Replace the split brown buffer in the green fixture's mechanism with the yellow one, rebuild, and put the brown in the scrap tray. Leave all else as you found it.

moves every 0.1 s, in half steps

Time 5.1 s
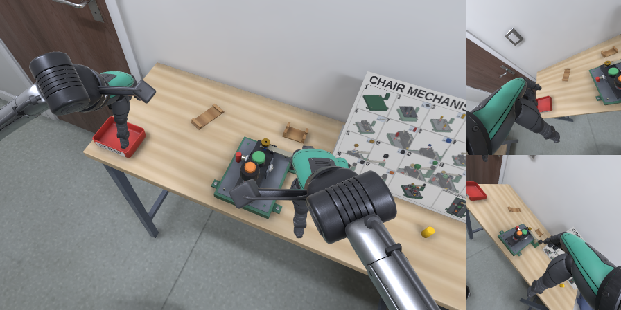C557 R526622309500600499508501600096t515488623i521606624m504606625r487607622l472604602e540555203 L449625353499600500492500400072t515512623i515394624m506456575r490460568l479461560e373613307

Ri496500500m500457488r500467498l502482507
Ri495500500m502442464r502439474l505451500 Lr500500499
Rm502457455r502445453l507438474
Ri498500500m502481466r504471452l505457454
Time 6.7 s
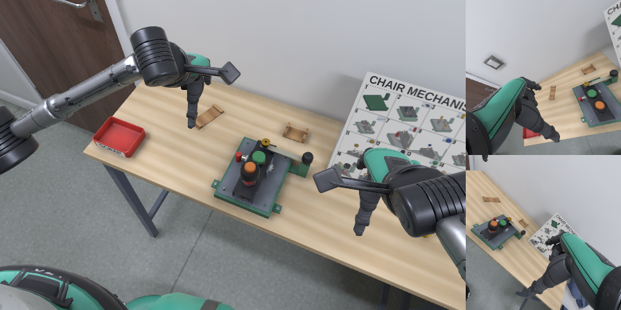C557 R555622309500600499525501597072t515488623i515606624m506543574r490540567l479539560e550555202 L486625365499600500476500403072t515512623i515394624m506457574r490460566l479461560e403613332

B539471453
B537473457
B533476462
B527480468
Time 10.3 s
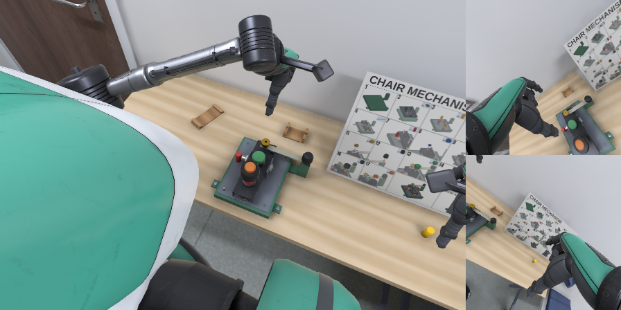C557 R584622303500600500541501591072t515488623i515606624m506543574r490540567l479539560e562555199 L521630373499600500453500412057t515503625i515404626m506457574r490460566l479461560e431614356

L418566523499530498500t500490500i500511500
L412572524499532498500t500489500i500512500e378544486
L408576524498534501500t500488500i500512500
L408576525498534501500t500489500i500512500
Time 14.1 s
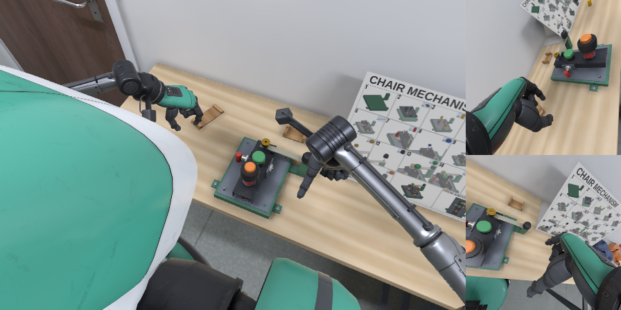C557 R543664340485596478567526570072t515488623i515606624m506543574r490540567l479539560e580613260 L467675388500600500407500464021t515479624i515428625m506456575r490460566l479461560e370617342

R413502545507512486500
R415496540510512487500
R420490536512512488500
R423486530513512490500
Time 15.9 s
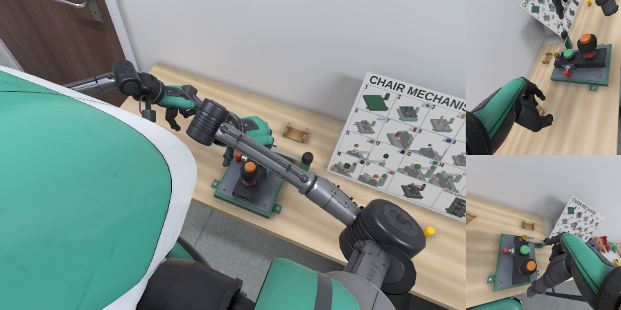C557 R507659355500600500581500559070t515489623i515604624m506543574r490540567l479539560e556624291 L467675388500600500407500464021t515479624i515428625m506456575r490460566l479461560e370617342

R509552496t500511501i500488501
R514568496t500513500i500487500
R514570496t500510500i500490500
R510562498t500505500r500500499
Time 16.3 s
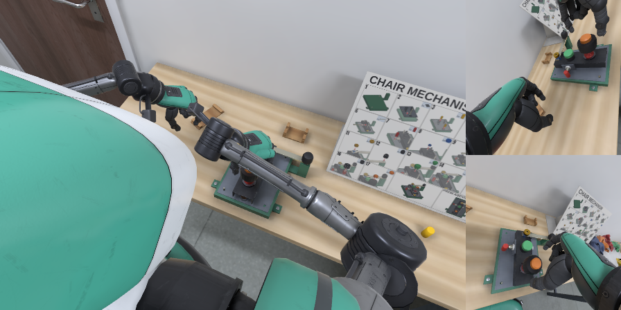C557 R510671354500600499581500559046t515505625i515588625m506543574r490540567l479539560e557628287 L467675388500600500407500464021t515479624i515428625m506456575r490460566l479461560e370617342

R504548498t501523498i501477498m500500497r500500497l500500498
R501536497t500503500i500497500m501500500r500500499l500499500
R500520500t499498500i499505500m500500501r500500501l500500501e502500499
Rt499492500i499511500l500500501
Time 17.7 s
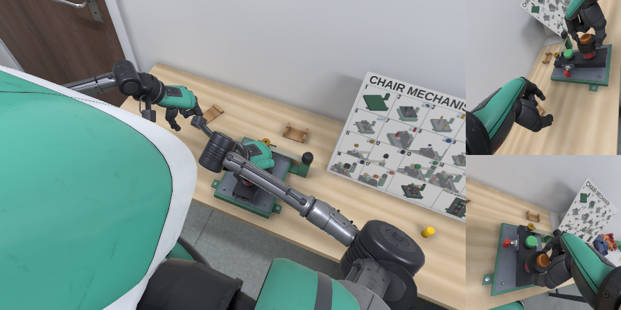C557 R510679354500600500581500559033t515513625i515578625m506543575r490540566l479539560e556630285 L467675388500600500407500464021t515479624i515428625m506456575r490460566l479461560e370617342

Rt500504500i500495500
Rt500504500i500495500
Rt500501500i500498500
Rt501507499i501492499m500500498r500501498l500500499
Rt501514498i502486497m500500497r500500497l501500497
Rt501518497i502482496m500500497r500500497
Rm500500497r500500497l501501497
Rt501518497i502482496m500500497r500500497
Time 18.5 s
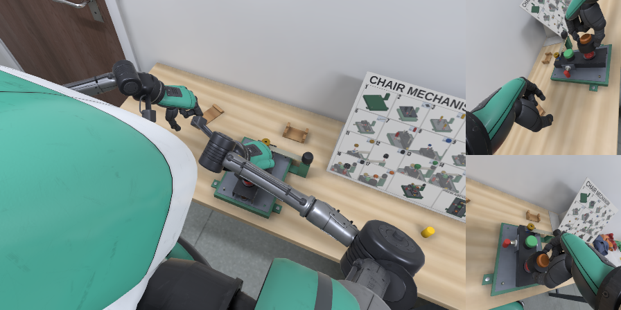C557 R510680354500600500581500559028t515516624i516574625m506543571r490540563l479539557e556630285 L467675388500600500407500464021t515479624i515428625m506456575r490460566l479461560e370617342

Rm500500497r500500497l500500498
Rm500500497r500500497l500500498
hold
Ri501482496m500500497r500501497l500501498
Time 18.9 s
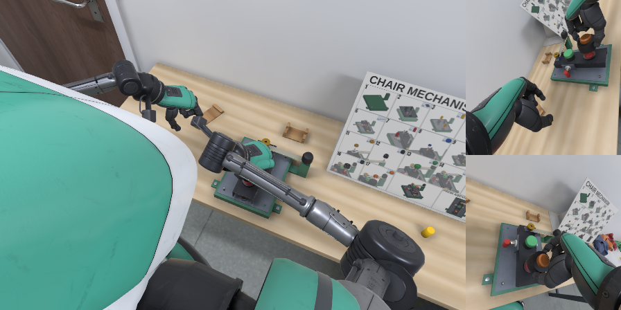C557 R510680354500600500581500559028t515516624i516573625m506543567r490540559l479540554e556630285 L467675388500600500407500464021t515479624i515428625m506456575r490460566l479461560e370617342

hold
Rm500500497l500501498
Rm500501498r499501498
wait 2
R499496498500476500500m500501499r500502499l500501499
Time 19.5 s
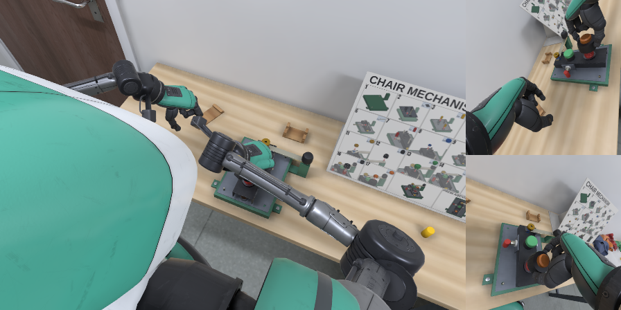C557 R510680354500600500581500559028t515516624i515573625m506544564r490541556l478541551e556630285 L467675388500600500407500464021t515479624i515428625m506456575r490460566l479461560e370617342

R500496500500448500500
R500496500502420499500
R499496498502402499500e569450454
R499496498500394500500
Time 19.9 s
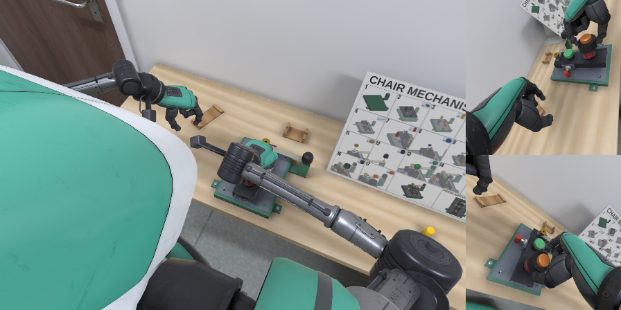C557 R510680355501600500541500591028t516517624i514574625m506545563r490543556l478542551e567623278 L467675388500600500407500464021t515479624i515428625m506456575r490460566l479461560e370617342

R499496498500392500500
R498496496501392502500t498517497e547440468
R498496495499394503500
R498496496499406503500e524432509
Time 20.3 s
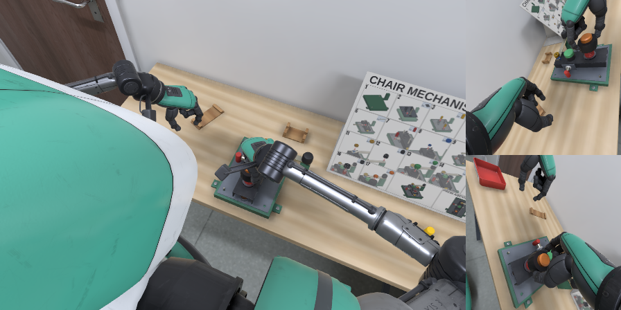C557 R510680354501600499466501594027t515518624i514575625m506545563r490543556l478542551e576611273 L467675388500600500407500464021t515479624i515428625m506456575r490460566l479461560e370617342

R501496497501420502500
R501496497501428502500t501515498
R501496497501432502500
R501496497501440502500
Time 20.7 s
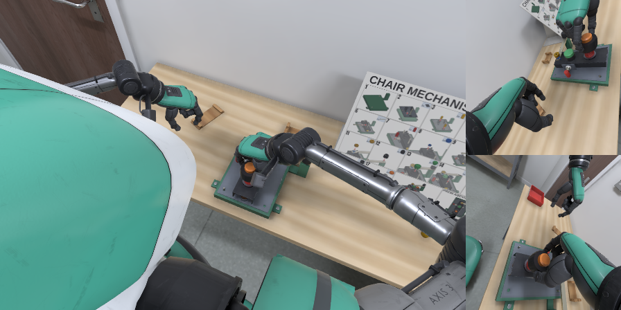C557 R510680355501600501422500563027t514518624i514576626m506545563r490543556l478542551e577603277 L467675388500600500407500464021t515479624i515428625m506456575r490460566l479461560e370617342

R501496497499462503500
R501496497498484501500
hold
hold
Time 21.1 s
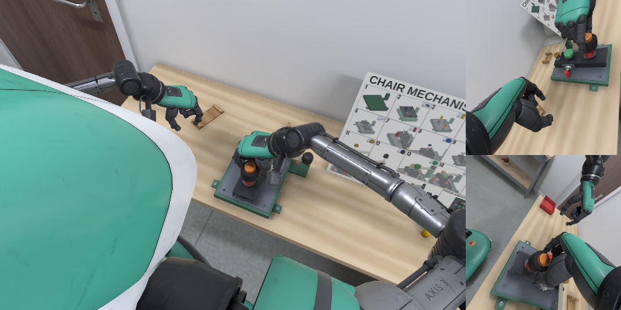C557 R510680355500600501413500548027t514518625i514576626m506545563r490543556l478542551e576604279 L467675388500600500407500464021t515479624i515428625m506456575r490460566l479461560e370617342

hold
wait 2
R501496502500476500500
R501498506500448500500
R501500506499422498500
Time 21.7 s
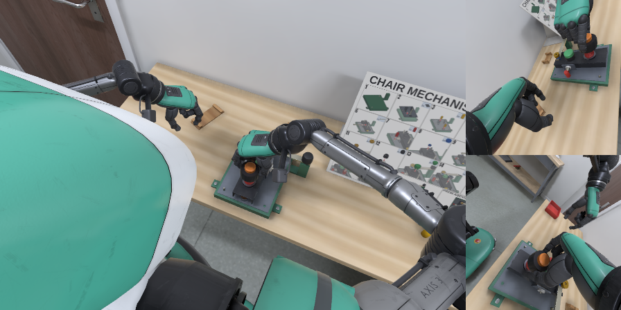C557 R510680355500600501405500533027t516518625i514575626m506545563r490543556l478542551e574605281 L467675388500600500407500464021t515479624i515428625m506456575r490460566l479461560e370617342

R500500504499404498500
R501500502498392501500e437508576
R501500502498390501500t497515497
R501500502499390498500
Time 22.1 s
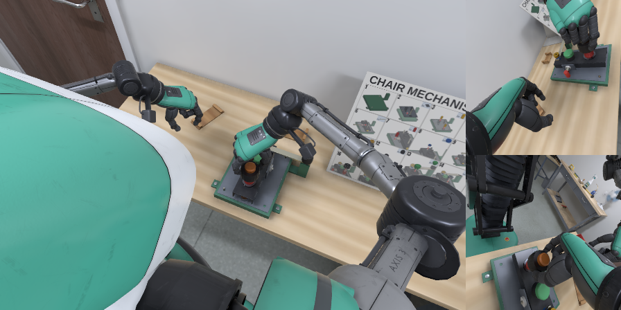C557 R510680355500600501408500461027t516518625i514575626m506545563r490543556l478542551e562608295 L467675388500600500407500464021t515479624i515428625m506456575r490460566l479461560e370617342

R501500502499390498500e415488570
R503500501499390498500
R503500501501394497500
R501500502501410497500
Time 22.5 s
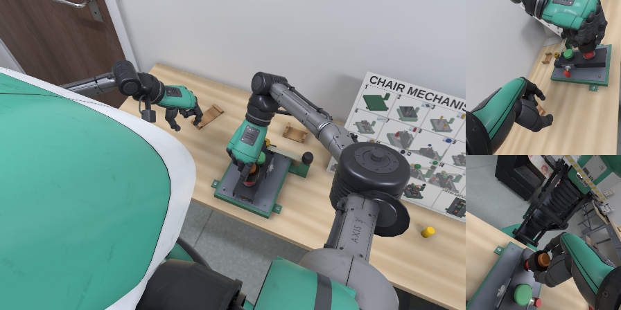C557 R510679355499600501461500408027t514519624i514576625m506545563r490543556l478542551e547606308 L467675388500600500407500464021t515479624i515428625m506456575r490460566l479461560e370617342

R502500504498430496500
R502500504498460496500
hold
hold
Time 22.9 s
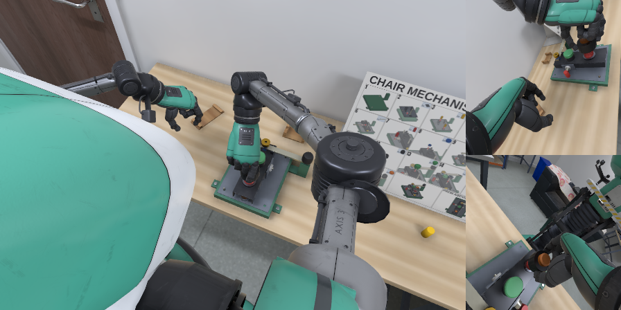C557 R510679355500600500493500400027t514519624i514576625m506545563r490543556l478542551e541605311 L467675387500600500407500464021t515479624i515428625m506456575r490460566l479461560e370617342

hold
hold
hold
R500498500502498499500t500507499i502489499
R497496497t500501500i500499500
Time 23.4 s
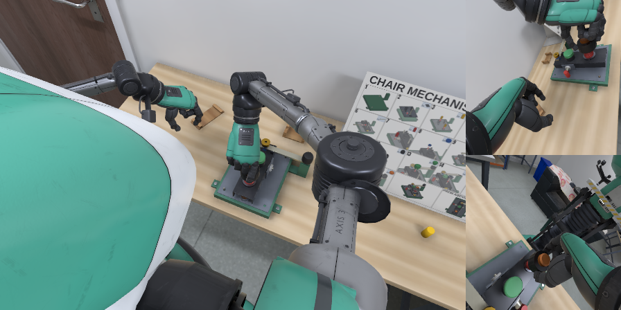C557 R510679355500600500494500400028t514518624i514576626m506545563r490543556l478542551e541605311 L467675388500600500407500464021t515479624i515428625m506456575r490460566l479461560e370617342

R497496497500502500500t500499500i500501500e504492500
R497498499500510500500t500499500i500502500
R497498499500528500500t500499500i500502500
R500498500500548500500t500498500i500503500
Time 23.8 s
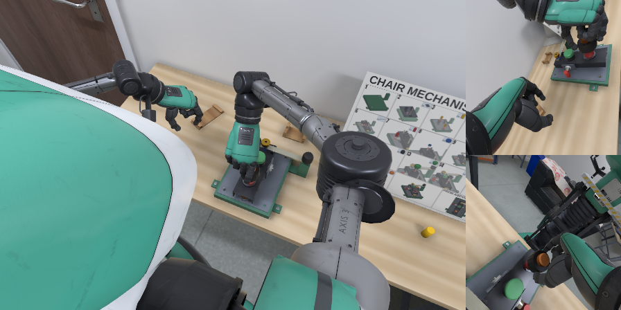C557 R509679355500600500481500402032t514516625i514579626m506545563r490543556l478542551e543605310 L467675388500600500407500464021t515479624i515428625m506456575r490460566l479461560e370617342

R503500501500574500500t500492500i500508500m500499504r500498504l500498503
R503502503500596500500t501492500i500506500m500498507l500499503e562510462
R505500502500608500500t501495500m500498507r500498507l501498506
R504500500499610503500i501500500m500500506l500499504
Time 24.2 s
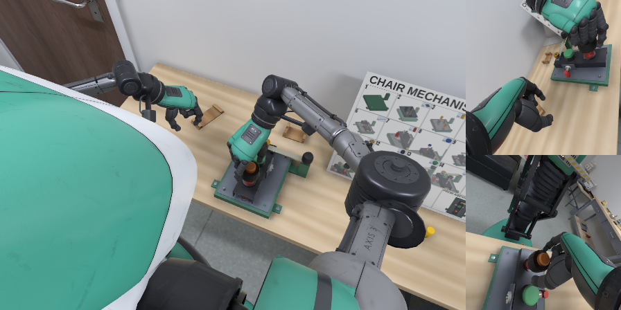C557 R510679355501600500423501437041t514508625i514585626m506543570r490541561l478540555e554607303 L467675388500600500407500464021t515479624i515428625m506456575r490460566l479461560e370617342

R502498499499610503500m500500505r500500503l500500503e581504427
R500498500501612502500r500500502l500500502
R501498502501612502500m500500502r500500502
R502498499501608502500r500500502e560482428
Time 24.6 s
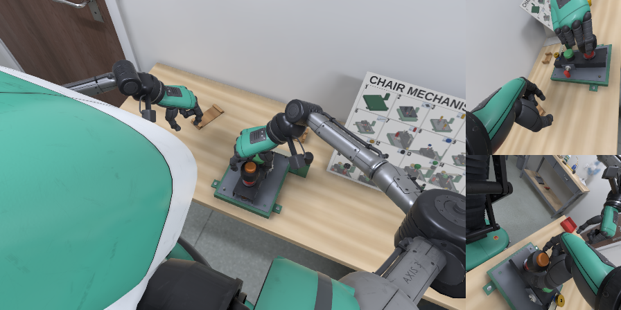C557 R510679356501600499401501511041t515508625i515585626m506543574r490541565l478540558e569608288 L467675388500600500407500464021t515479624i515428625m506456575r490460566l479461560e370617342

R502498499501594502500r500500502l501500501
R499498498503582501500
R498502496503574501500
R498500496501572502500l500499501e515504469
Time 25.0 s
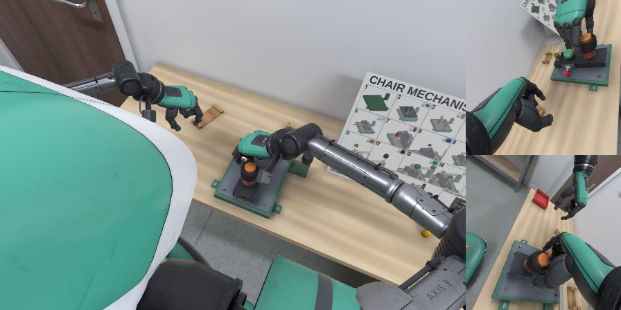C557 R510680355501600500424501565041t515508625i515585626m506543574r490541566l479540559e576602279 L467675388500600500407500464021t515479624i515428625m506456575r490460566l479461560e370617342

R497500497499574503500e505544463
R499500498500578500500e491578456
R502500499500592500500e478590461
R504498500500606500500
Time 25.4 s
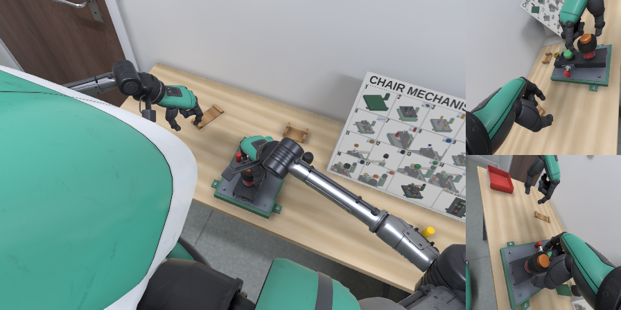C557 R510680355499600499475501597041t515508625i515585626m506543574r490540566l479539560e575615271 L467675388500600500407500464021t515479624i515428625m506456575r490460566l479461560e370617342

R502500499502612499500
R502498499501612497500
R501500497499610498500
R500500496497606499500t500502500i500498500e426550550
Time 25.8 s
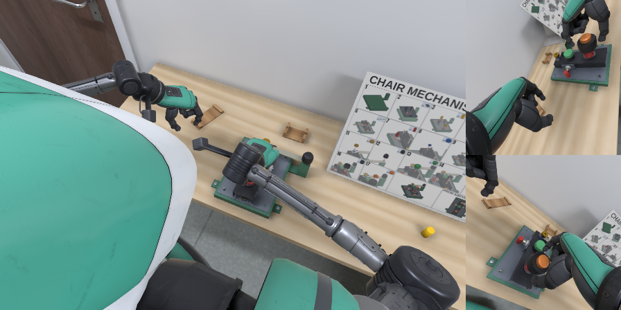C557 R510679355499600501551500586041t515508625i515585626m506543574r490540566l479539560e565629275 L467675388500600500407500464021t515479624i515428625m506456575r490460566l479461560e370617342

R500500496497586499500t500503500i500497500
R500500496497562497500t500503500i500496500
R500502496497536497500t500503500i500496500
R499502498499516498500t500503500i500496500
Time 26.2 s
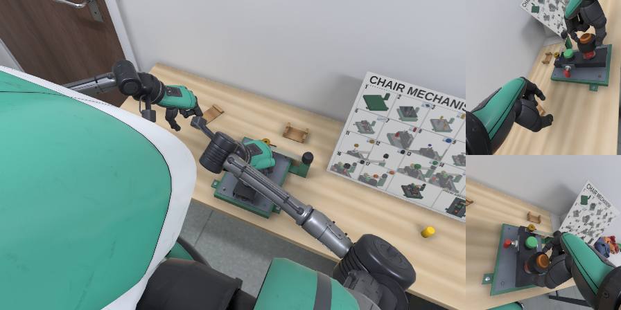C557 R510679354500600501580500560035t515512625i515580626m506543574r490540566l479539560e554635281 L467675388500600500407500464021t515479624i515428625m506456575r490460566l479461560e370617342

Rt500503500i500495500
R499500498497492499500t500503500i499495500
R500500500497472499500t501504500i500494500
R501500502500450500500t500504500i500494500
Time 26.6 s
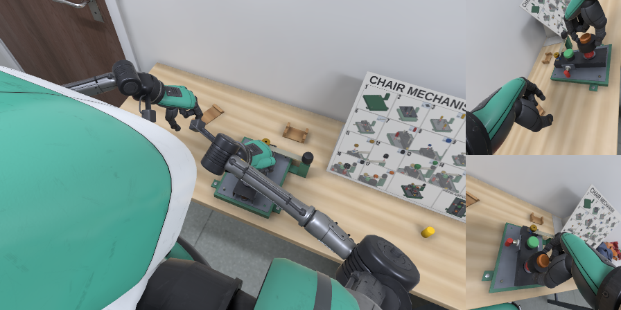C557 R510679355500600500572500569030t516514625i515575626m506543574r490540566l479539560e555634281 L467675388500600500407500464021t515479624i515428625m506456575r490460566l479461560e370617342

R501500502500422500500i501494499e563462465
R501498502500400500500t499510499i501489498m500500498r500500498l500501498
R499498503500392500500t500517497i502484496m500500497r500500497l501500497
R498498501503390501500t500518497i502483496m500500497l501501497e562440462
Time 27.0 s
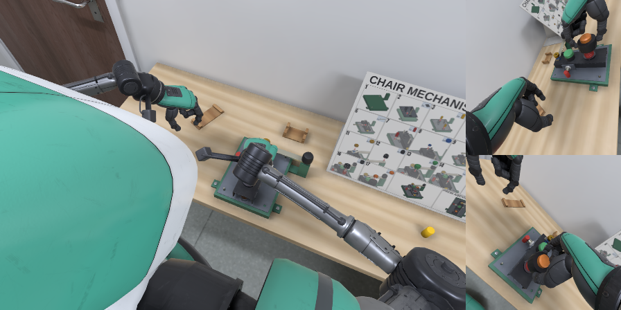C557 R510680355501600499511501599028t515516625i515573625m506543572r490540564l479539558e568626273 L467675388500600500407500464021t515479624i515428625m506456575r490460566l479461560e370617342

R498498501501390502500t500519497i502482496m500500497r500500497l501501497
R498498501501394502500m500500497r500500497
R500498500501404502500m500500497r500500497l500500498e525438513
R501498502501414502500m500500497r500500497l500500498
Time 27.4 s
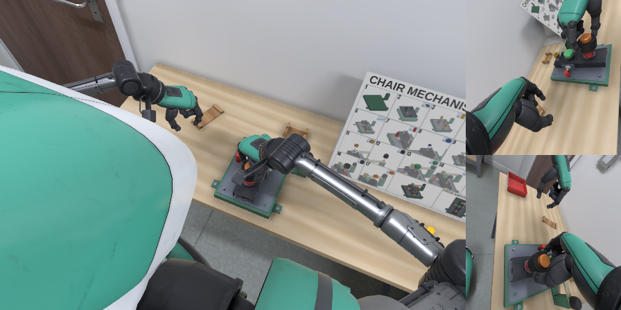C557 R510680355501600500442501582027t515516625i515573625m506543568r490540561l479540555e576613272 L467675388500600500407500464021t515479624i515428625m506456575r490460566l479461560e370617342

R502498504501418502500
R502498504501416502500i502481496m500500497r500501497l500501498
R503498503501414502500
R501498502500408500500m500500497l500501498
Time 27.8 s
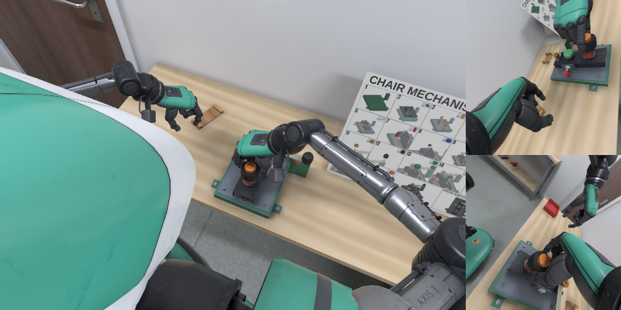C557 R510680355501600500406501534027t517517625i514574626m506543565r490541558l479541552e574610279 L467675388500600500407500464021t515479624i515428625m506456575r490460566l479461560e370617342

R501498502500398500500t498517497m500501498r499501498
R501498502498390501500
R501498502498388501500e432496583
R501498502500390500500 L500500500
